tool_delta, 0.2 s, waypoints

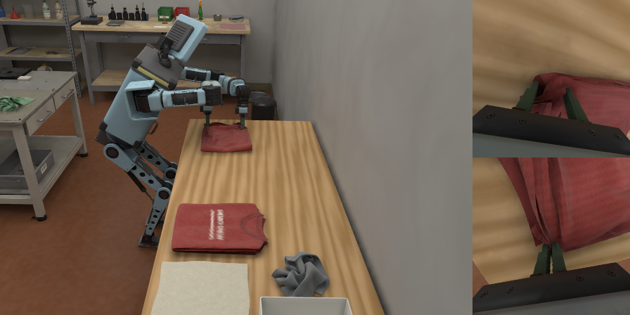R -146 1009 2165, 0 98 -21, 4 -21 -98, 6. L 59 1016 2169, 0 99 -16, 4 -16 -99, 50. Base. Camera 1041, 1 49 87, 100 -2 0

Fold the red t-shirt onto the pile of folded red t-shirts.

R500500500499500500498 L500500510499501500500 B500500500
